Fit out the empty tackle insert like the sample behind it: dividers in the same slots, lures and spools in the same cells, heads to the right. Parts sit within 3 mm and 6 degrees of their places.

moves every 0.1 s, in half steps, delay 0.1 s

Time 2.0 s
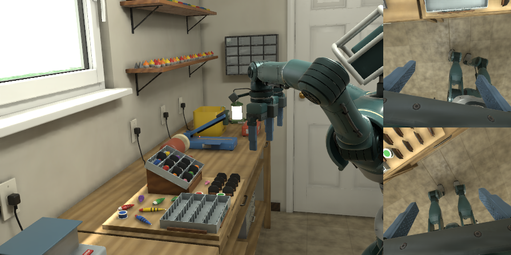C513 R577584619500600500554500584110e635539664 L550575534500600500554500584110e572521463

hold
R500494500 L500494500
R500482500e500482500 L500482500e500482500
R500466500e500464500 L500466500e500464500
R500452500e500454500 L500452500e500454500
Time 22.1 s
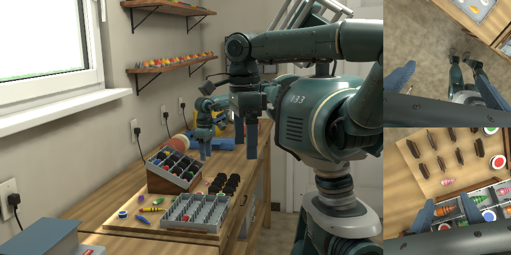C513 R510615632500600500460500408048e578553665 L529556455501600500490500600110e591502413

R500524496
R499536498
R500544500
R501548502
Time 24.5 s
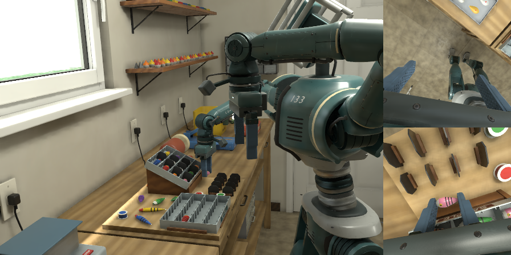C513 R511625619500600500462500408037e569552664 L529556455501600500490500600110e591502413

R500474374500494500500
R500492369499496498500
R501500367499496498500e380482450
R502502368500494500500e381484438
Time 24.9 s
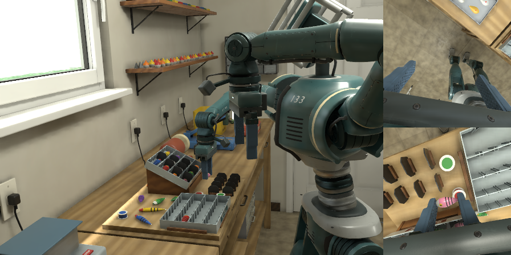C513 R511623591501600501465501406037e547548656 L529556455501600500490500600110e591502413

R502500368498494501500e384486423
R502500368498494501500e389490409
R500500369
R500502369500496500500
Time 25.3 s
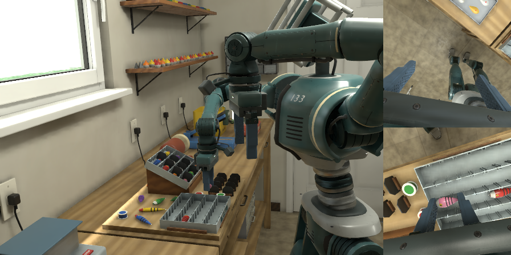C513 R511623566500600501469501405037e522546636 L529557455501600500490500600110e591502413

R501508371497494499500
R501520380497494499500
R499534404498496501500e457522403
R499546436
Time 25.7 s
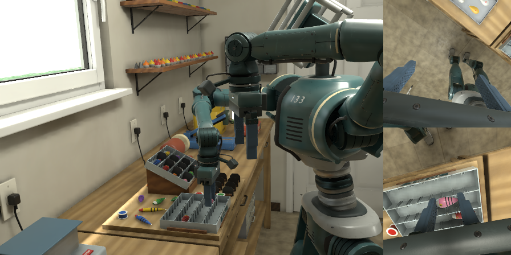C513 R511629540500600501472501404037e509550612 L529556455501600500490500600110e591502413

R500540470500498500500
R500524491
R500510500
hold
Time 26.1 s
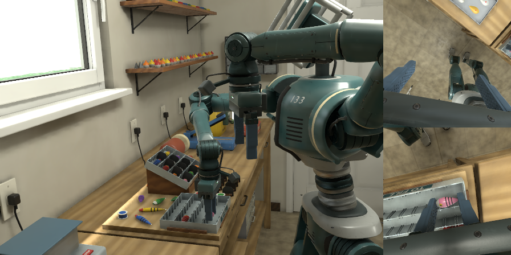C513 R511633537501600501473501404037e507554607 L529556455501600500490500600110e591502413

hold
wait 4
R502500499498500501500
R502502499
R501506502
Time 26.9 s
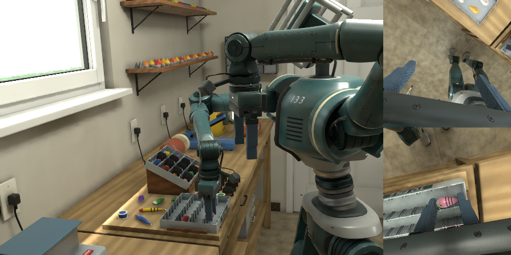C513 R512633537500600500473500404037e508554608 L529556455501600500490500600110e591502413

R501508502
R500510500
R500512500
R500512500
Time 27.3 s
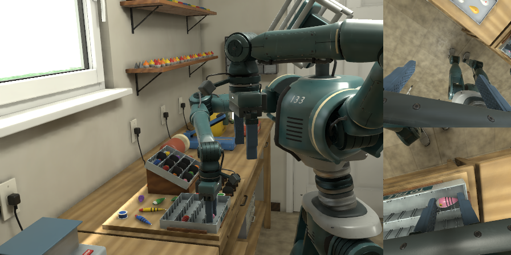C513 R512635538500600500473500404037e508555608 L529556455501600500490500600110e591502413

R500510500
R499510498
R499510498
R500510500
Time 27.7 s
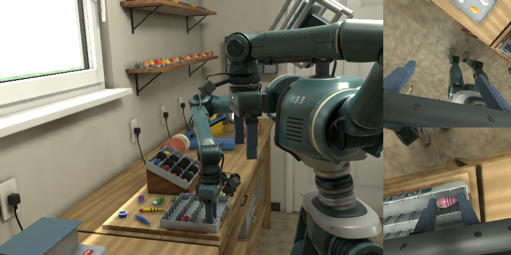C513 R512638537500600500473500404037e508556607 L529556455501600500490500600110e591502413

R500512500
R500512500
R500510500
R500510500
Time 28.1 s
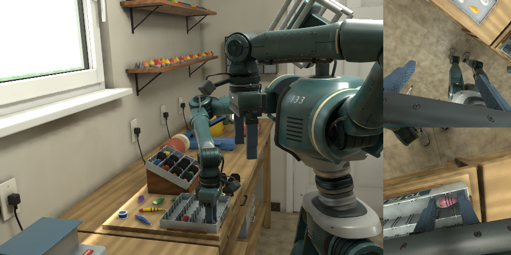C513 R512640537500600500473500404037e508558607 L529556455501600500490500600110e591502413

hold
R500500500
hold
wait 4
R500500500500500500510
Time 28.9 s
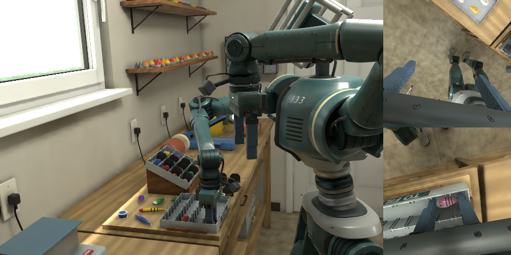C513 R512641537500600500473500404037e508558607 L529556455501600500490500600110e591502413

R501500502500500500504
hold
R500498500494500501500
R499494498484500504500
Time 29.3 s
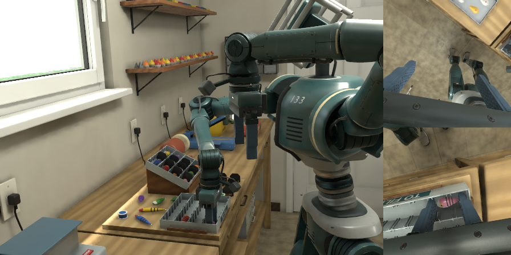C513 R512641538500600499473499404041e508558608 L529556455501600500490500600110e591502413

R499492498470500508500
R499490498458498512500
R501490497457498513500
R500492496460500511500
